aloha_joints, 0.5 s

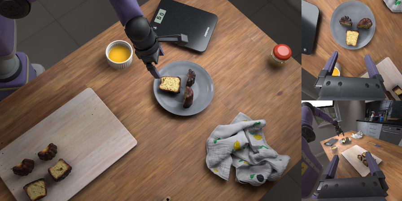R joints 38 28 1 115 -68 82 -32, 319 -65 323, 3 100 -8, 100 -3 1, 68. L joints 15 128 -61 99 -72 36 61, 173 537 150, 9 33 -94, 97 -25 1, 68. Torso joints 461. Camera 687 437 1097, -39 6 -92, 11 99 2
[0.265, 2.232, -1.072, 1.736, -1.256, 0.622, 1.066, 1.00, 0.659, 0.484, 0.013, 2.006, -1.191, 1.438, -0.563, 1.00, 0.461]

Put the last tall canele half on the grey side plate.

done
